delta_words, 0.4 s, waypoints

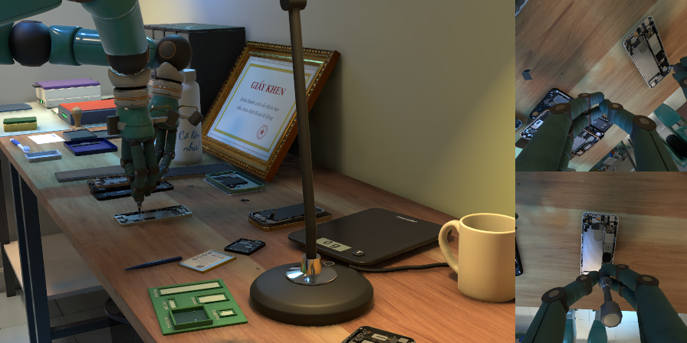R -217 330 1202, 1 100 0, 54 0 -84, 4, tips 0 -10 145, 12 9 146, -12 13 145. L -214 337 1347, -20 95 -23, -33 -29 -90, 0, tips 0 6 145, 12 -4 146, -12 -3 146. Base. Camera 391, -1 25 97, 100 2 0

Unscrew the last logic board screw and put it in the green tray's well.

R down 2 close 4t500514493i500496498m500482492 L right 0t500498499i500502499m500502500 B500500500
